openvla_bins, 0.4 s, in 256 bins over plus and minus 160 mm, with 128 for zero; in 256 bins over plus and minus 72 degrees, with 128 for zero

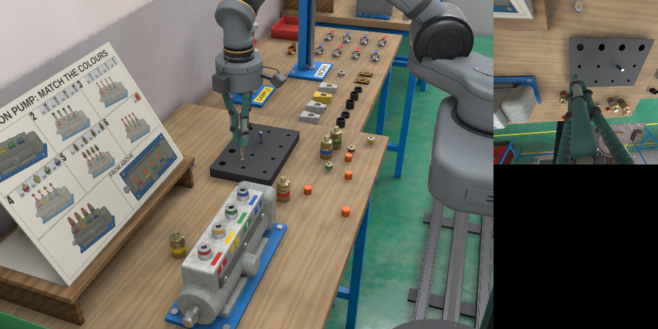R -11 -59 1229, 3 83 56, -37 -51 78, 8. Base. Camera 1512, -3 -83 -56

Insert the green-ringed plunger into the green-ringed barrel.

124 127 57 128 128 128 13 128 128 128
